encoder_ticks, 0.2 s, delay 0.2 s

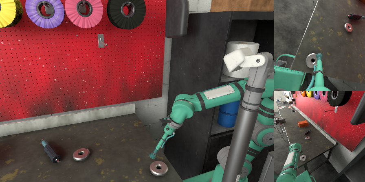R joints -70 -25 7 126 -18 57 118, 205 362 90, 18 36 -91, 85 41 33, 40. Torso joints 423. Camera -399 651 703, 88 -31 -38, -33 -94 0
1251,1761,2125,3485,1838,2693,3392,40,423

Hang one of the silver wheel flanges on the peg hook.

1290,1807,2116,3453,1819,2833,3321,40,423
